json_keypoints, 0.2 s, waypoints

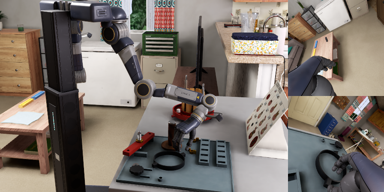R 135 -613 53, -24 3 -97, -96 11 24, 34, tips 15 22 124, 23 72 126, 6 72 125, -10 41 66, -22 39 59. L 238 449 255, 0 -9 -100, -48 -87 8, 96, tips 15 12 123, 21 -106 124, 4 -106 125, -13 -107 122, -28 -104 102. Base. Camera -802 -1464 715, 61 72 -32, 76 -65 -1
{"right": {"points": [163.5, -616.9, 169.8, 161.1, -616.5, 46.8, 108.6, -610.3, 59.9], "thumb": [15.1, 22.3, 124.3], "index": [23.4, 71.6, 125.5], "middle": [6.0, 71.9, 125.5], "ring": [-9.7, 40.6, 66.4], "little": [-21.7, 39.5, 59.2]}, "left": {"points": [238.5, 460.4, 374.5, 210.3, 398.4, 259.9, 265.7, 499.9, 250.1], "thumb": [15.1, 12.0, 123.1], "index": [21.1, -105.7, 124.2], "middle": [4.0, -106.2, 125.3], "ring": [-12.5, -106.9, 121.5], "little": [-28.1, -104.4, 102.2]}, "base": [0.0, 0.0, 0.000]}

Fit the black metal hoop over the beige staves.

{"right": {"points": [164.9, -616.5, 157.2, 162.1, -617.1, 34.2, 110.0, -611.3, 47.3], "thumb": [15.3, 22.9, 124.3], "index": [23.4, 71.4, 124.8], "middle": [6.0, 71.7, 124.8], "ring": [-9.7, 40.6, 66.5], "little": [-20.7, 39.5, 58.9]}, "left": {"points": [238.7, 460.2, 374.4, 210.5, 398.3, 259.8, 265.8, 499.8, 250.1]}, "base": [0.0, 0.1, 0.000]}
